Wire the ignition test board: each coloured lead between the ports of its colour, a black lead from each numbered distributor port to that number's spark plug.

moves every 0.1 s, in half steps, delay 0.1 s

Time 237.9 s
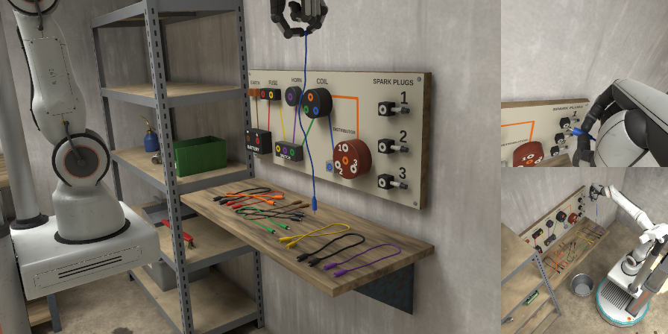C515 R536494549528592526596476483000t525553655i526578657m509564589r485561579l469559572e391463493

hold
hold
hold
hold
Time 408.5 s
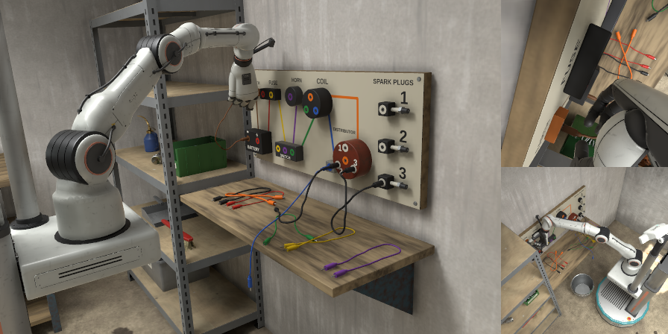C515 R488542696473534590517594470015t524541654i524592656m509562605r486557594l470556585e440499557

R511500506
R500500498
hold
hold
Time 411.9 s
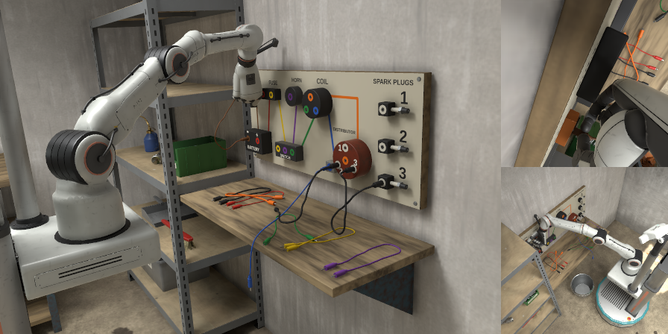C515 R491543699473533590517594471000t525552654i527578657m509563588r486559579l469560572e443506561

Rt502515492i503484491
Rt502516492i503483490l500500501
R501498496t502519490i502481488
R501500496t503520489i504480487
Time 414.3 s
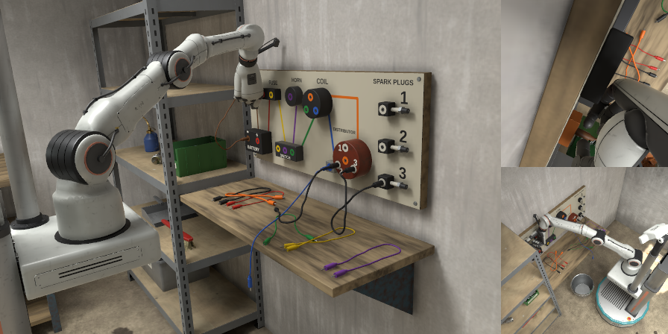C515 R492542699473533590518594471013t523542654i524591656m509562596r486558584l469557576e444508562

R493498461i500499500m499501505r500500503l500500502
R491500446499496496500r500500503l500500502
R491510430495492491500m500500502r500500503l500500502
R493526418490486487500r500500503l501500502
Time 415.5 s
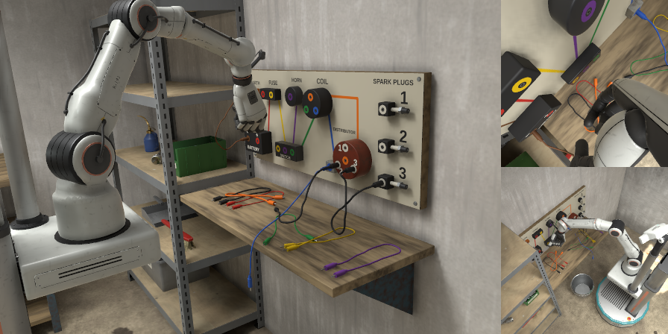C515 R488565655462560571557575466012t524543655i525591657m509562605r486557594l469555584e430477535

R501562417481478475500
R513566421481478473500
R526568427483476474500
R537570432483476476500
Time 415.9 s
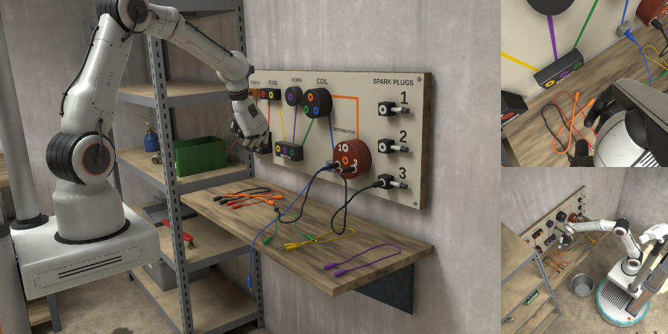C515 R489580637464575556575559470012t524543655i525591657m509562605r486557594l469555584e426473530

R545568437483478476500
R549570438483478474500
R549572438483478474500
R546568440483478476500
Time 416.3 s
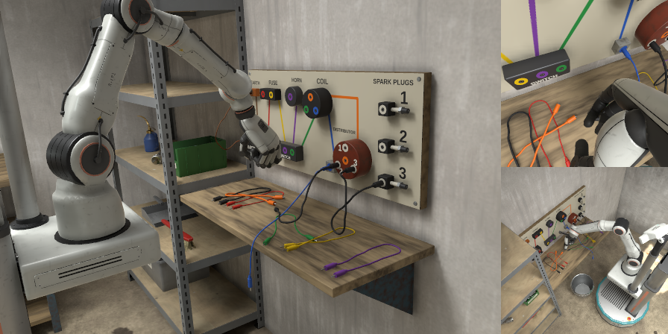C515 R499596622470587540589540479012t524543655i525591657m509562605r486557594l469555584e429474530

R546568440483478474500
R543564447485482476500
R534558458487484478500
R524550471490486483500
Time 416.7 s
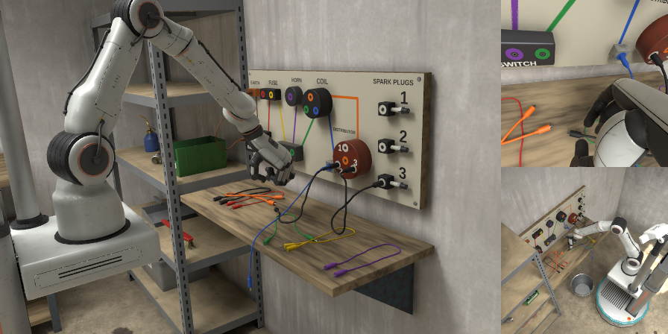C515 R509611609480595526597523491012t524543655i525591657m509562605r486557594l469555584e434477532

R514544484492490485500
R507540491494492487500
R504540497495494491500
R502536500
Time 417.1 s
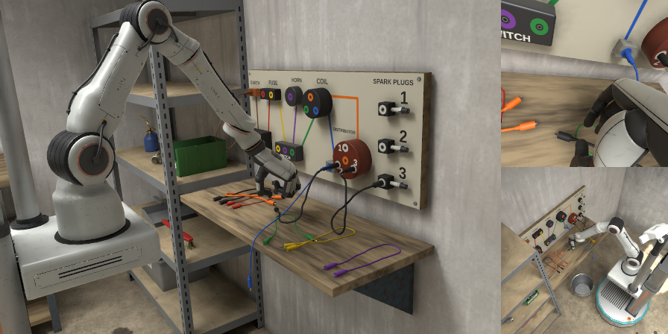C515 R513621604488598518599512500012t524543655i525591657m509562605r486557594l469555584e438480535

R500532500501500496500
R500518500
hold
hold
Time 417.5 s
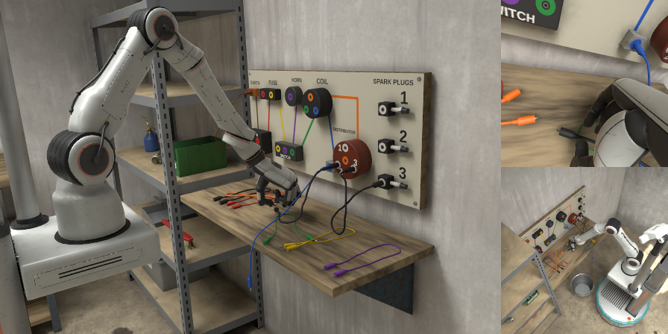C515 R513628605490598517600510501012t524543655i525591657m509562605r486557594l469555584e441484538

R500498498500500500500
hold
R499500496
R499500496
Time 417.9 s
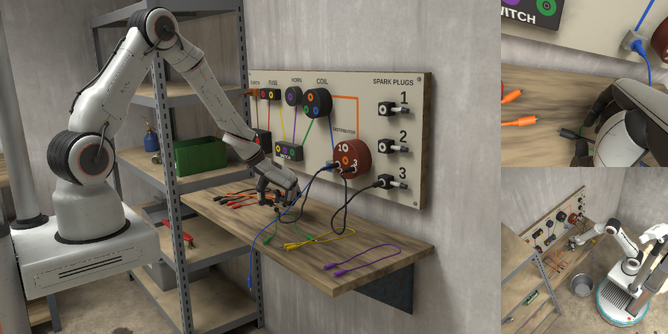C515 R513628605490598517600510501012t524543655i525591657m509562605r486557594l469555584e441484538

hold
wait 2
R500500498
hold
hold
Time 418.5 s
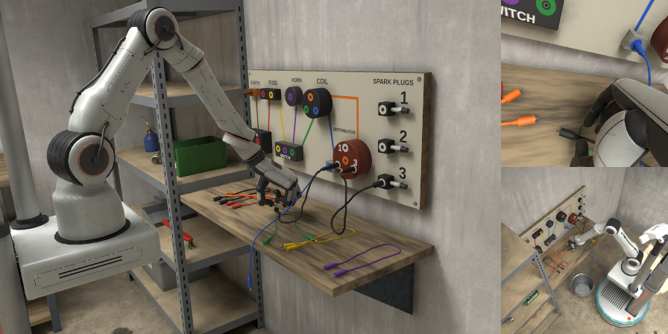C515 R513628605490598517600510501012t524543655i525591657m509562605r486557594l469555584e441484538

hold
R497504506
R498510514502498502500
R498514516
R496514512502500500500
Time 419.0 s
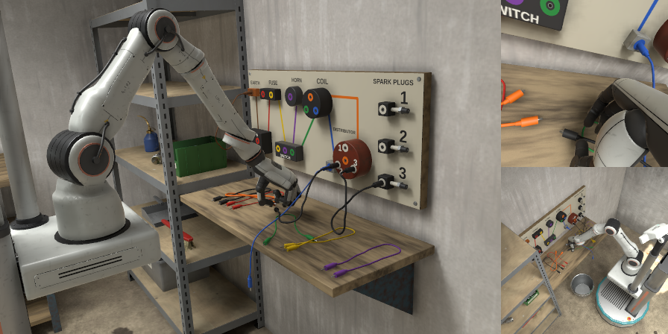C515 R513629607489598517599510501012t524543655i525591657m509562605r486557594l469555584e441485540

R497514510502500500500
R497516504
R498516500
R496510499
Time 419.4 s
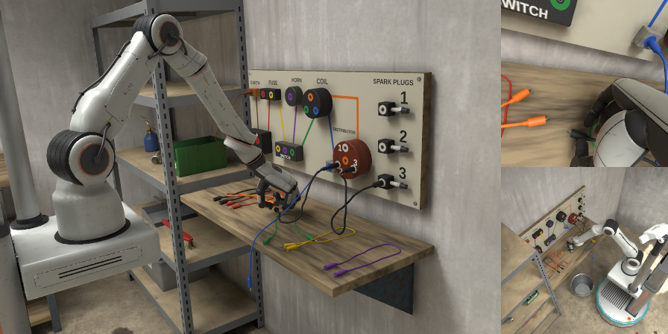C515 R513632609489598517599511502012t524543655i525591657m509562605r486557594l469555584e443487542

R498504498
hold
hold
R498500498
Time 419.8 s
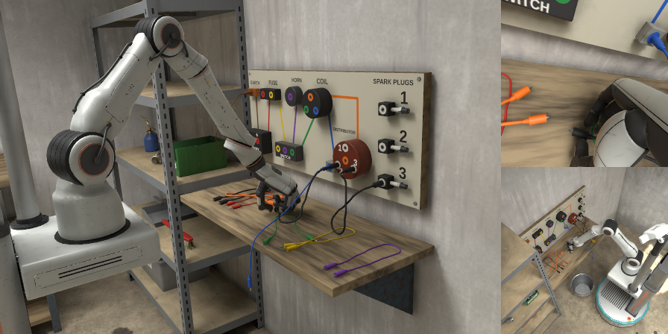C515 R513634610489598518599511502012t524543655i525591657m509562605r486557594l469555584e443488543

Rt500502500i500497500
Rt500505500i500495500
hold
Ri501495500
Rt500502500i501495500
Rt500502500i501495500
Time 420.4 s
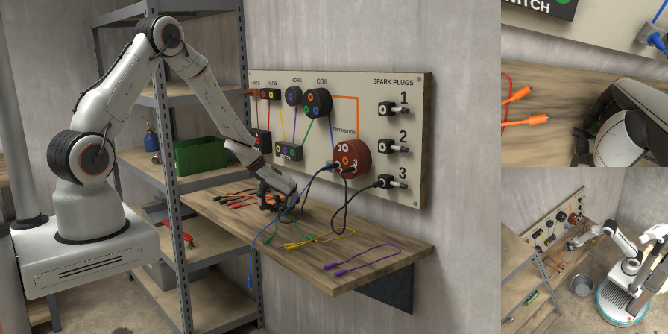C515 R513634610489598518599511502006t524547655i525587657m509562605r486557594l469555584e443488543

Rt500503500i500495500
Rt500503500i500495500
Rt500499499i500499499
Rt501508495i502491494m500500498r500501498l501501499
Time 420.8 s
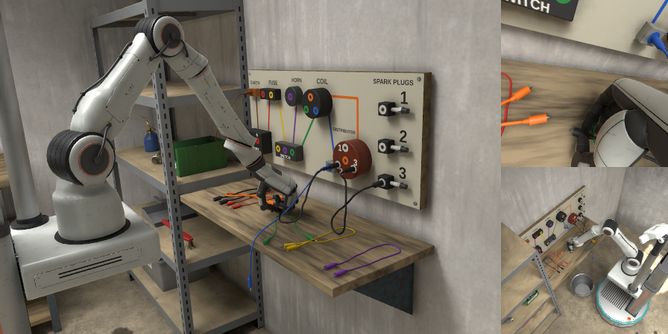C515 R513634610489598518599511502001t524549655i526582658m509562605r486557594l469555584e443488543

Rt502518490i503482489m500500495r500500496l501501496
Rt504525487i505477486r500500496
Rt503524488m500500495r500500496l501501496
Rt503525487i505477486m500500496r500500496l501501497
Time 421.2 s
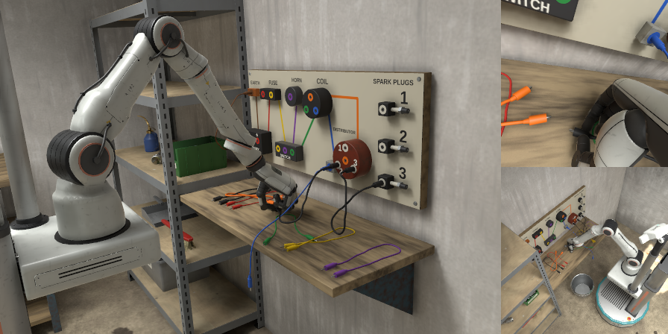C515 R513634610489598518599511502000t525551654i526580656m509562601r486557590l470556581e443488543

Rt503523488i505478487m500500496r500500496l501501497
Rt502519491i504482490m500500496r500501496l500501497
Rt502515493i503486492m500500496r500501496l500501497
Rt501511495i502489495m500500496r499501496l500501497
